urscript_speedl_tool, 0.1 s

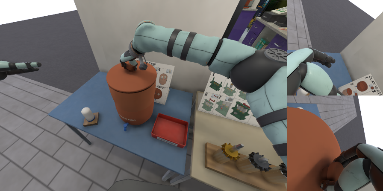R -66 272 447, 12 90 42, -96 0 28, 24, tips 14 20 104, 17 56 105, 3 56 105. L -338 163 289, 62 26 74, 77 -36 -52, 81, tips 13 10 103, 18 -89 104, 3 -89 105. Base. Head 8 38. Camera 654, -1 72 69, 100 2 0

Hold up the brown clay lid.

speedl(in_tool([-0.071, -0.055, -0.099, 0.00, 0.00, 0.00]), a=5) # right
rq_move(226) # right
set_thumb([-0.016, -0.002, 0.003]) # right
set_index([0.000, 0.000, 0.000]) # right
set_middle([0.000, 0.000, 0.000]) # right
speedl(in_tool([0.000, 0.000, 0.000, 0.00, 0.00, 0.00]), a=5) # left
rq_move(0) # left
set_thumb([0.000, 0.000, 0.000]) # left
set_index([0.000, 0.000, 0.000]) # left
set_middle([0.000, 0.000, 0.000]) # left
set_base([0.000, 0.000, 0.00])
set_head([0.00, 0.00])
